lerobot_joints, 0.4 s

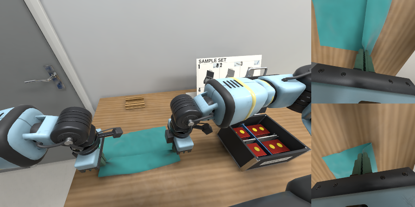R joints 125 38 -105 125 -91 78 -4, 392 -133 60, 0 1 -100, -100 -1 0, 2. L joints 112 41 -91 125 -95 88 -5, 394 142 60, 0 0 -100, -100 0 0, 2. Torso joints 407. Base. Head -11 41. Camera 196 -16 481, 74 -14 -66, -19 -98 0
{"right_j1.pos": 124.9, "right_j2.pos": 37.7, "right_j3.pos": -105.0, "right_j4.pos": 125.0, "right_j5.pos": -90.5, "right_j6.pos": 77.8, "right_j7.pos": -3.8, "right_grip.pos": 2, "left_j1.pos": 112.3, "left_j2.pos": 40.5, "left_j3.pos": -91.1, "left_j4.pos": 125.1, "left_j5.pos": -95.0, "left_j6.pos": 88.4, "left_j7.pos": -5.4, "left_grip.pos": 2, "t1.pos": 406.9, "forward.pos": 0.0, "left.pos": 0.0, "turn_left.pos": 0.0, "pan.pos": -11.0, "tilt.pos": 40.9}

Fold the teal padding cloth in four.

{"right_j1.pos": 122.7, "right_j2.pos": 38.0, "right_j3.pos": -108.1, "right_j4.pos": 134.0, "right_j5.pos": -96.8, "right_j6.pos": 75.9, "right_j7.pos": 5.8, "right_grip.pos": 0, "left_j1.pos": 109.7, "left_j2.pos": 41.5, "left_j3.pos": -94.5, "left_j4.pos": 134.0, "left_j5.pos": -100.1, "left_j6.pos": 86.8, "left_j7.pos": 2.8, "left_grip.pos": 0, "t1.pos": 407.2, "forward.pos": 0.0, "left.pos": 0.2, "turn_left.pos": 0.0, "pan.pos": -10.8, "tilt.pos": 41.0}
